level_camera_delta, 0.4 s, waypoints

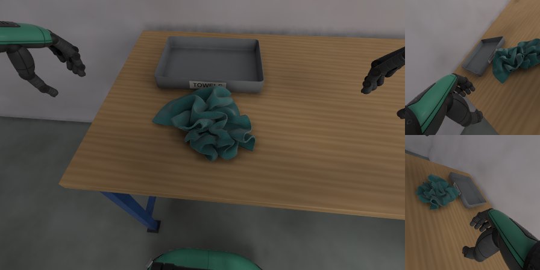R 326 245 250, -4 100 7, -50 -8 86, 51, tips 14 14 125, 21 80 126, 4 81 125, -13 81 122, -28 83 109. L -287 252 322, 4 100 8, -53 9 -84, 51, tips 15 -14 125, 21 -80 125, 4 -80 125, -13 -80 122, -28 -82 109. Base. Head 5 45. Camera 448, -1 81 58, 100 1 0

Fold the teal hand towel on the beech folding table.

R500500500500500500501t500500500i500500500m500500500r500500500l500500500 L556529521499513501490t501491499i500506500m500504499r500503500l500503500 B500500500 E500499
